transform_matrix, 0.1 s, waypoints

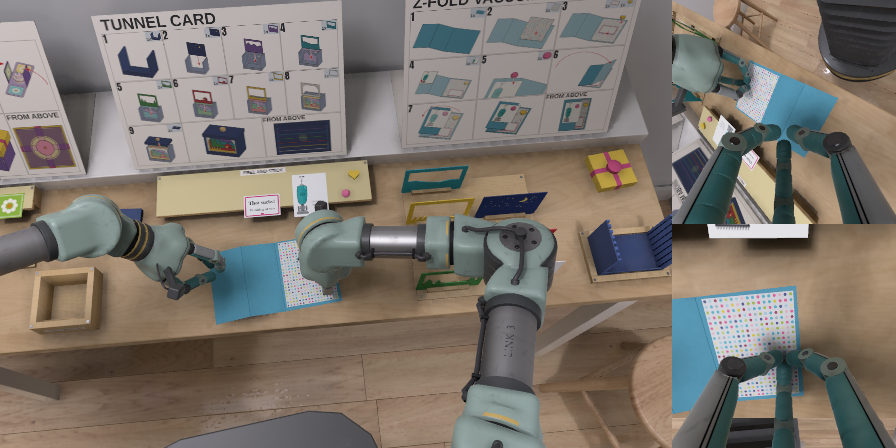R 477 -152 15, 13 -1 -99, -60 -80 -7, 4, tips 0 -10 146, 9 6 146, -7 4 145. L 489 43 119, -10 -54 -84, -78 56 -27, 9, tips 0 12 146, 11 -6 147, -11 -6 146. Base. Camera 127 -97 1081, 38 -8 -92, -21 -98 0
right matrix: 0.791 -0.598 0.127 0.477 -0.602 -0.798 -0.012 -0.152 0.109 -0.067 -0.992 0.015; gripper: 0.004; thumb: 0.000 -0.010 0.146; index: 0.009 0.006 0.146; middle: -0.007 0.004 0.145
left matrix: -0.612 -0.784 -0.098 0.489 -0.631 0.560 -0.537 0.043 0.476 -0.267 -0.838 0.119; gripper: 0.009; thumb: 0.000 0.012 0.146; index: 0.011 -0.006 0.147; middle: -0.011 -0.006 0.146
base: 0.000 0.000 0.000

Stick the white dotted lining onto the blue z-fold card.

right matrix: 0.789 -0.599 0.137 0.476 -0.603 -0.797 -0.016 -0.153 0.119 -0.070 -0.990 0.006; gripper: 0.008; thumb: 0.000 -0.012 0.147; index: 0.010 0.005 0.147; middle: -0.011 0.006 0.147
left matrix: -0.632 -0.767 -0.109 0.491 -0.620 0.585 -0.523 0.045 0.465 -0.263 -0.845 0.120; gripper: 0.008; middle: -0.010 -0.006 0.147
base: 0.001 -0.001 0.001
